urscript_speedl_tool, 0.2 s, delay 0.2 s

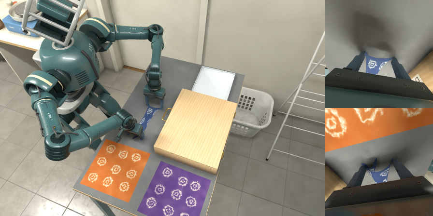R -193 1077 660, 8 98 18, -93 1 37, 79. L -95 1077 848, -7 98 -18, 93 0 -37, 75. Base. Camera 1091, -4 79 61, 100 5 0

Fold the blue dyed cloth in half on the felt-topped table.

speedl(in_tool([0.016, -0.001, -0.002, -0.02, 0.06, -0.02]), a=5) # right
rq_move(62) # right
speedl(in_tool([-0.001, 0.000, 0.000, 0.00, 0.05, 0.00]), a=5) # left
rq_move(59) # left
set_base([0.000, 0.000, 0.00])
